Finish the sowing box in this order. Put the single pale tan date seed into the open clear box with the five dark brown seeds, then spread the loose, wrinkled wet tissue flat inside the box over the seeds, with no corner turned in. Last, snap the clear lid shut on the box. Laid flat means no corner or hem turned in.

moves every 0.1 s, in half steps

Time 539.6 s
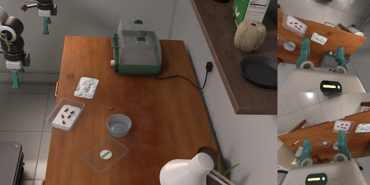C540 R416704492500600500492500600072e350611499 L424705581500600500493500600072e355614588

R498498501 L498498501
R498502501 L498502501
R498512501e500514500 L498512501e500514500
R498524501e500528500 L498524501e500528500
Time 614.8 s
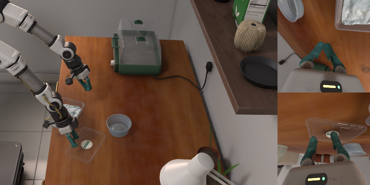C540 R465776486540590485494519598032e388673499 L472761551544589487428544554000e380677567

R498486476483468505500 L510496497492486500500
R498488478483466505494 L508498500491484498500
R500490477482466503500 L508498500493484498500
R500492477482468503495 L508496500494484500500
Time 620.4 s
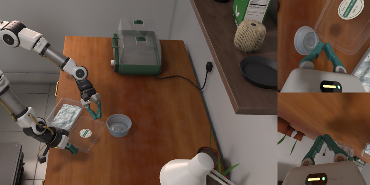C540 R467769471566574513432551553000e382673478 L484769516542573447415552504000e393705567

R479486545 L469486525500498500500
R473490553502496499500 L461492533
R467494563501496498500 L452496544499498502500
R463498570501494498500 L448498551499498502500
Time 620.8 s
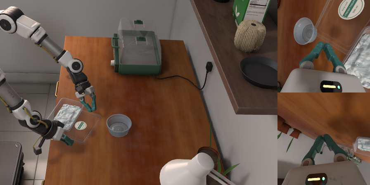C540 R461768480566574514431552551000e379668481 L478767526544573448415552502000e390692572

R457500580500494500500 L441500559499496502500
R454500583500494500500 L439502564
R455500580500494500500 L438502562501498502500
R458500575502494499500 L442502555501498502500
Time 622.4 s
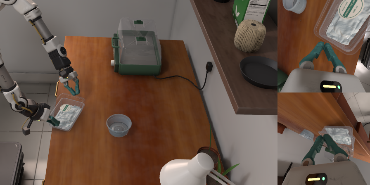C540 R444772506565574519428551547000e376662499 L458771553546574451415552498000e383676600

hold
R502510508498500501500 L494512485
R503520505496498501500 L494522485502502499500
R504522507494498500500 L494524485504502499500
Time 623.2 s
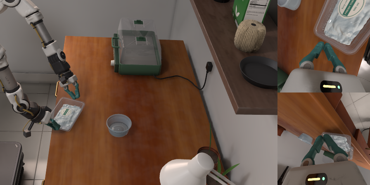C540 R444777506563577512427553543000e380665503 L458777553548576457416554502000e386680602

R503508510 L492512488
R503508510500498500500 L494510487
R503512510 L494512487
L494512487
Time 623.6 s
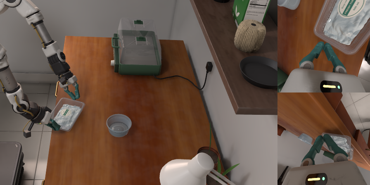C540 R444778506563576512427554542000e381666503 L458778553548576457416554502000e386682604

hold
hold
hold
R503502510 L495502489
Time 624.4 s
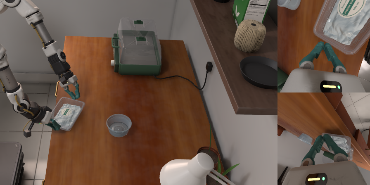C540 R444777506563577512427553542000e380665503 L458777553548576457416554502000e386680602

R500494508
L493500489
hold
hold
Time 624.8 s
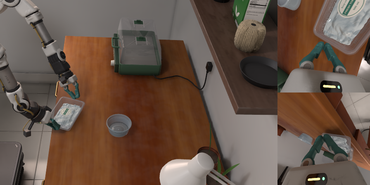C540 R444777506563577512427553542000e380665503 L458776553548576457416554502000e385680601

R502504508 L495506491
R502508506 L496512493
R499506498 L496510501
R495496489499500498510 L499498511500500500510
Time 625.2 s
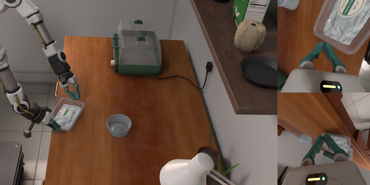C540 R444778505563576513427553542000e381666503 L458778553547576456416554502000e386681603

R492476479492500502507 L501478518506500500507
R491450475486500504526 L502454524514500498526
R491428473481500505500 L502428524519500495500
R491416473479500506540 L503414528521498494540
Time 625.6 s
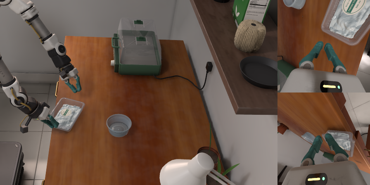C540 R443767500561579505425555536007e373660503 L459767557549579463417555508004e381672592

R493408473477502506540 L506406529523498494540
R493414475479502506535 L507412527521498494540
R494446485486500504500 L505444517514498496522
R498478492 L501478510
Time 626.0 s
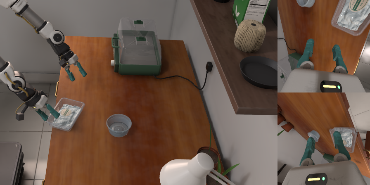C540 R441753497559581496423557530050e359653502 L460753561552581473419557514050e371664582

hold
L501500502502500499500
L498498501
hold
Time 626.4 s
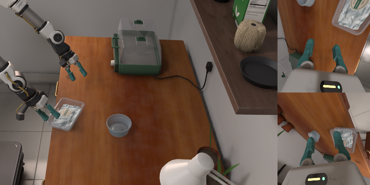C540 R442753496558581496423557530050e358653502 L460753562552581474419557514050e370663581

hold
hold
hold
hold
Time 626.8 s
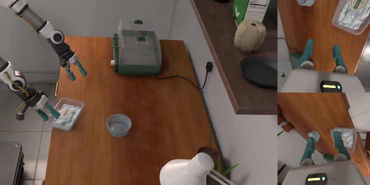C540 R442753496558581496423557530050e358653502 L460753562552581474419557514050e370663581

L498500501
hold
hold
hold
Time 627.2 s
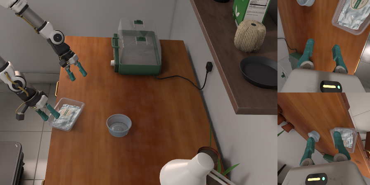C540 R442753496558581496423557530050e358653502 L460753562552581474419557514050e370664581

hold
hold
hold
hold
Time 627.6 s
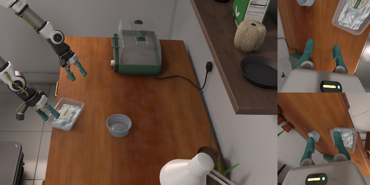C540 R442753496558581496423557530050e358653502 L460753562552581474419557514050e370663581

hold
hold
hold
hold
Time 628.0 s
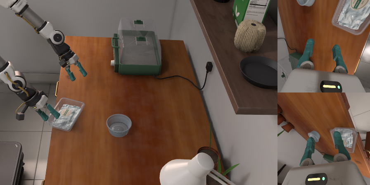C540 R442753496558581496423557530050e358653502 L460753562552581474419557514050e370663581

hold
hold
hold
hold
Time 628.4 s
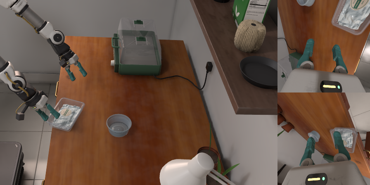C540 R442753496558581496423557530050e358653502 L460753562552581474419557514050e370663581

done
